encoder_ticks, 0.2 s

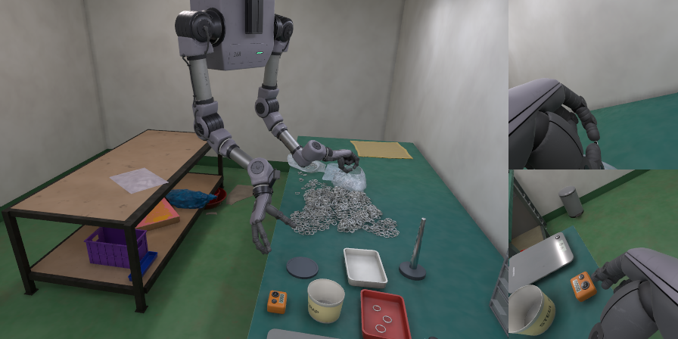R joints -3 -5 74 -47 -43 143, 498 -298 148, 74 16 -66, -7 -95 -32, 96, tips 15 -12 123, 26 105 124, 5 106 125, -16 106 122, -40 102 103. L joints -14 0 69 -92 -52 135, 385 369 138, 44 39 -81, -27 -80 -53, 0, tips 15 -37 109, 21 -53 109, 5 -44 69, -11 -41 61, -27 -39 55. Torso joints 656. Base. Camera 1039 -996 723, -63 68 -38, 73 68 1
2017,1986,2894,1508,1558,3672,96,15,-12,123,26,105,124,5,106,125,-16,106,122,-40,102,103,1888,2044,2835,997,1451,3586,0,15,-37,109,21,-53,109,5,-44,69,-11,-41,61,-27,-39,55,656,0,0,2048

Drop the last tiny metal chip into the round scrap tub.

2016,1986,2894,1508,1558,3672,96,15,-12,123,26,105,124,5,106,125,-16,106,122,-40,102,103,1922,2040,2772,890,1452,3724,0,16,-40,108,21,-50,108,5,-44,69,-11,-41,62,-27,-39,55,656,0,0,2048
